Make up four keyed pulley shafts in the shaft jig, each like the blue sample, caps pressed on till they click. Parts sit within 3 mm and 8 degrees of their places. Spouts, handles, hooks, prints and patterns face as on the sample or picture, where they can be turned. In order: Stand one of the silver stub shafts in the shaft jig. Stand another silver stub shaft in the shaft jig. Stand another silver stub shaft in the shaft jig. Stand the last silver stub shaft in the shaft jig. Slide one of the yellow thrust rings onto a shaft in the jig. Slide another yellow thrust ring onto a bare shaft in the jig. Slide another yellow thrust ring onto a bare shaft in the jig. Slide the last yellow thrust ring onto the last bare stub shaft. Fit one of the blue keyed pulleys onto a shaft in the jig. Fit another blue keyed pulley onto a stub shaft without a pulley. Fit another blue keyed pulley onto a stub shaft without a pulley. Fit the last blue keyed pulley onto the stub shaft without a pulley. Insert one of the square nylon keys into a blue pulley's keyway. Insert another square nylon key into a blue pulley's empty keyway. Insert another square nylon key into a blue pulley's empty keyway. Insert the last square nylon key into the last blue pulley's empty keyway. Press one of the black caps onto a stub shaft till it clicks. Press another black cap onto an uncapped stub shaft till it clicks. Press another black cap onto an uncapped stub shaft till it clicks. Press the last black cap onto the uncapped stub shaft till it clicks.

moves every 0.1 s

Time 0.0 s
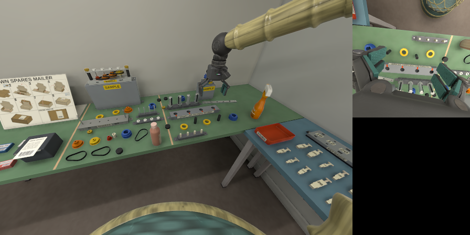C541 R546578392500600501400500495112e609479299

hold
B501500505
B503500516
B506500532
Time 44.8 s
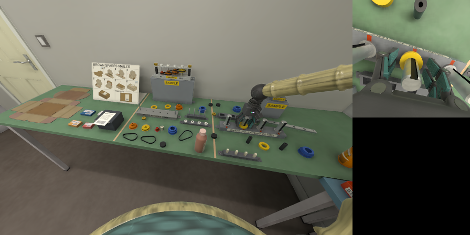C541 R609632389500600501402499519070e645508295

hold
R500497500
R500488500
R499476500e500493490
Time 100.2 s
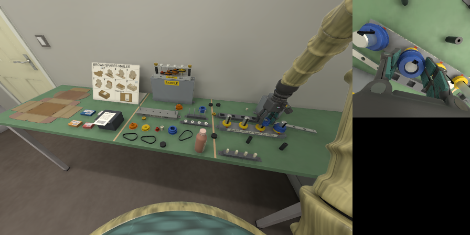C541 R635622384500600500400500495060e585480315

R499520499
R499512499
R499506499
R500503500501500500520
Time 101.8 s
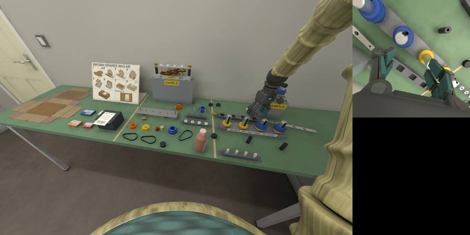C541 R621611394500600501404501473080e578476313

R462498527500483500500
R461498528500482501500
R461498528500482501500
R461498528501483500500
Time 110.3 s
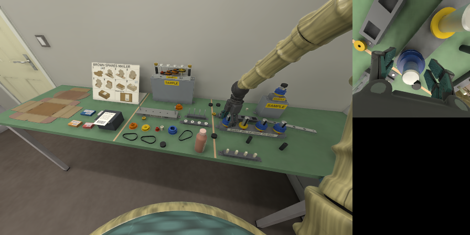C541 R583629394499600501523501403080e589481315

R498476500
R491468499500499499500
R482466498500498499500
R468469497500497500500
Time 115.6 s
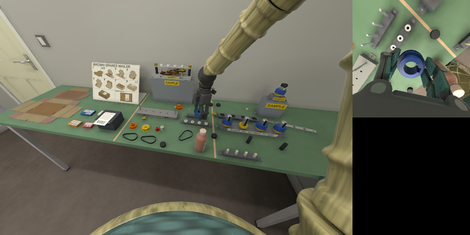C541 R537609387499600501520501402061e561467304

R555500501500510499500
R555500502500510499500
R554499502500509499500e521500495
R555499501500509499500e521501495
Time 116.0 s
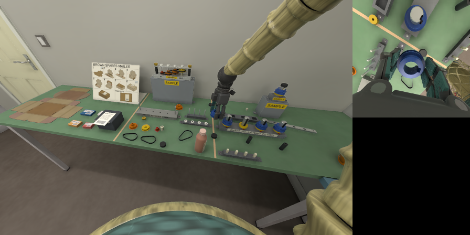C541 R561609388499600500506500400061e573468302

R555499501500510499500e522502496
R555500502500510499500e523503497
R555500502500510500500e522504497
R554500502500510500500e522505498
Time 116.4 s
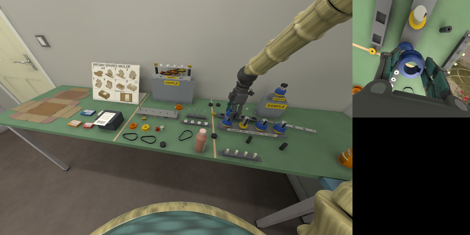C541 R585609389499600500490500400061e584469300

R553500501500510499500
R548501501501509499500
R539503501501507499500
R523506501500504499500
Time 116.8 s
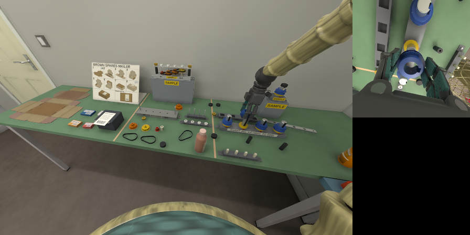C541 R606610389499600501477501403061e593472300

R509509500
R501507500
hold
hold
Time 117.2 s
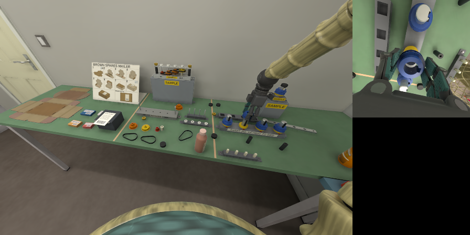C541 R609613389500600501476501403061e594473301

hold
R499501500
R499504501
R500505500
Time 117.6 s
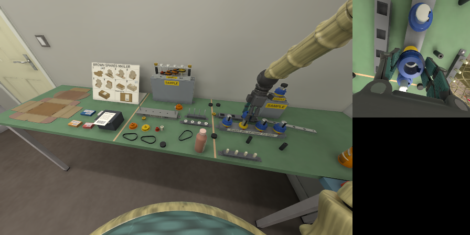C541 R609613389500600501476501403061e594474302

R500505500
R499505500
R499505500
R499504499
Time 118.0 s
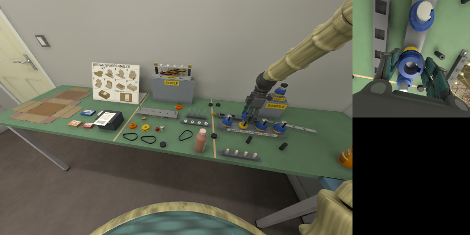C541 R609615389500600501476501403061e595475303

hold
hold
R500499500
hold
R499503500
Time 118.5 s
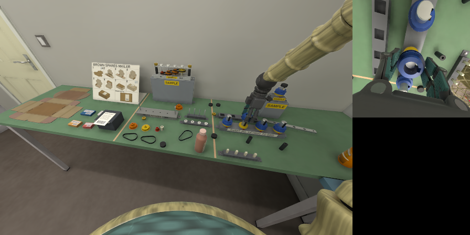C541 R609616389500600501476501403061e595475304

R499510500
R500518500
R500524500
R500524500
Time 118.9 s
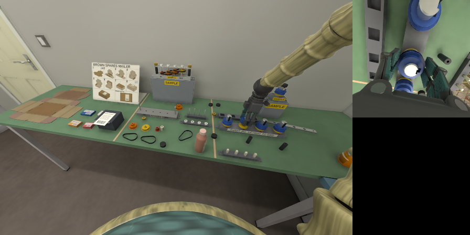C541 R609625389500600500476500403061e596479308

R499518499
R499511499
R499505499
R500501500500500500519
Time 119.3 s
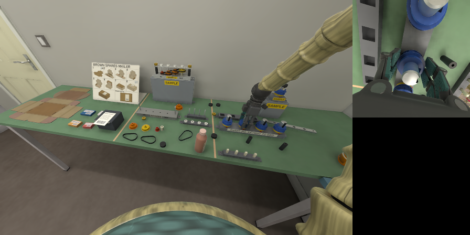C541 R609629389500600501476501403061e596481311

R500501500
hold
hold
R499494500
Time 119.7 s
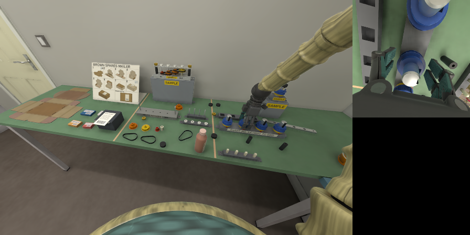C541 R609630389500600501476500403080e597481311

R499483500
R498473499500499500500
R494466496500497500500
R486466492500491500460
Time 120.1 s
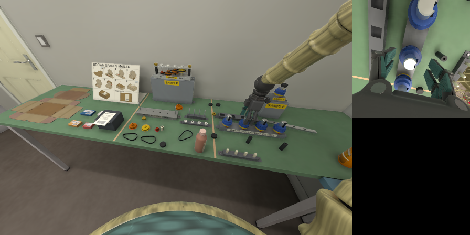C541 R607618388500600501480501402080e596476305

R475471487500483499460e492481475
R467480481500476499460e494484476
R463491476500471500473e501488478
R465499471499469501500
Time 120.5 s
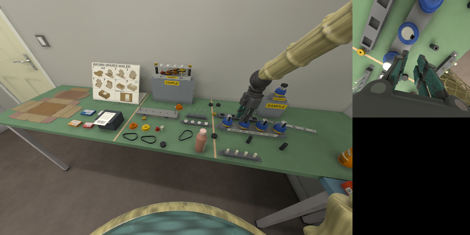C541 R593611379501600501518501402025e594469294

R469503468499469501500
R471506466500468500500
R475507463500468500500
R480507461499468500500
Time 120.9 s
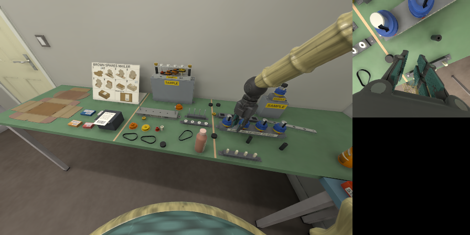C541 R582613364501600501562501421025e599467286

R485507458499468501500
R490508457499469501500
R493510454499469500500
R496513456500471500500
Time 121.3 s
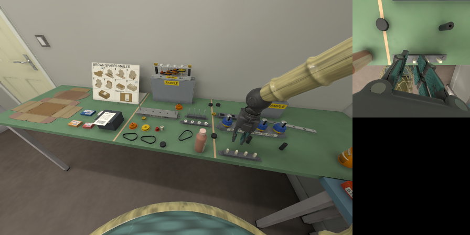C541 R577618345500600501591500459025e607467276

R499517460500475500500e515503488
R501520469499481500500e508503499
R501518484499490500500e501504509
R500513495e498503511
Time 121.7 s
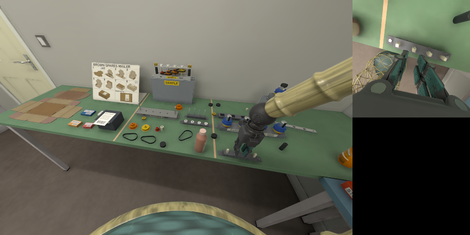C541 R578626334500600501598500481025e611468275

R500506498e498502507
R500502499500500500500e500501502
hold
hold
hold
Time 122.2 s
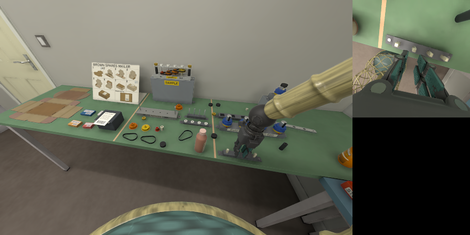C541 R578627334500600501598500481025e611468276

R500505500
R500511500
R500513500
R500510500
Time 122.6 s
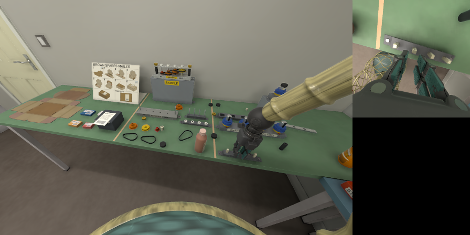C541 R578630334500600501598500481025e609469281

R500506500
R500503500
hold
hold
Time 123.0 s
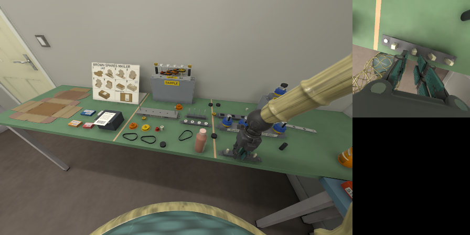C541 R578632334500600501598500481025e608470283

R499499499500500500481
hold
hold
hold
R500500500
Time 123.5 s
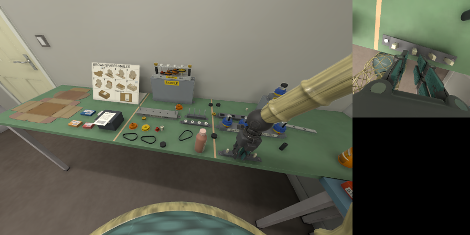C541 R578632334500600501598500481025e608470283

hold
hold
hold
R499498500
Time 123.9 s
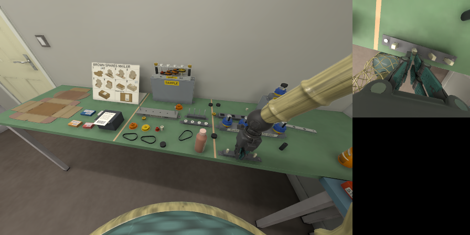C541 R578632334500600501598500481008e608470283

R499488500
R501477500
R505470503
R511470508e513497469
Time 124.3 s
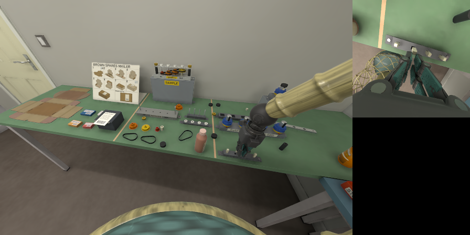C541 R579626334500600501598500481008e613468273

R515475512499500500500e481485482
R517479514e451474496
R517479515e445475501
R522479518e461484501
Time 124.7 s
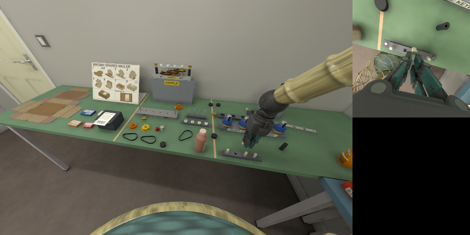C541 R587614340500600500598500481008e599460268

R534479525e485495500
R542482530e509504501
R543485532e529512502
R543488532e544519501
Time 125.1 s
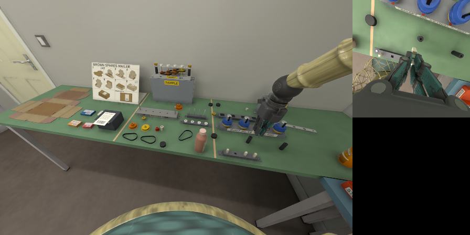C541 R603605352500600500598501481008e602461268

R544490533e542521503
R545491533e530518509
R543492533e522516513
R538494530e524518511
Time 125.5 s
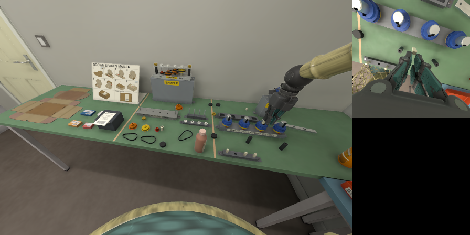C541 R622601366499600500598501481008e617470271

R532497524e529522506
R523502517e523518505
R511510508e510510507
R501511503e502504507
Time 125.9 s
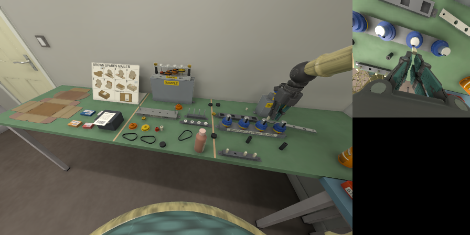C541 R632602374499600500598501481008e625477274

R497505500
hold
hold
hold
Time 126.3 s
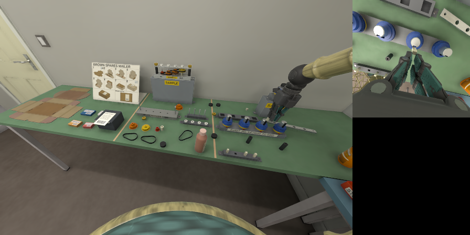C541 R633604374500600501598500481008e626478275

hold
hold
hold
R499499500
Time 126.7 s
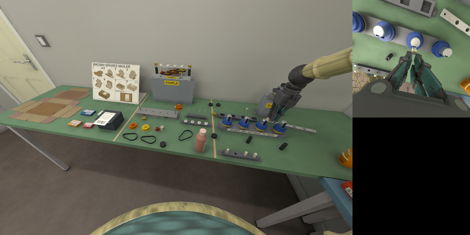C541 R633604374500600501598500481008e626478275

hold
hold
hold
R499501500
R500503500
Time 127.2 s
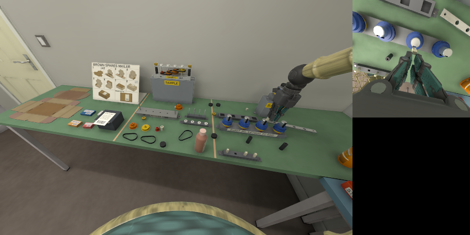C541 R632604374500600501598500481008e626478275

R500504500
R500505500
R499505500
R499505500
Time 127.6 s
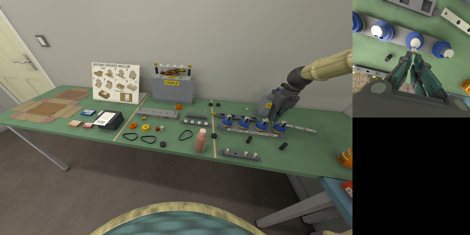C541 R633606374500600500598500481008e626478276

R499505500
R499506500
R499505501
R500505502
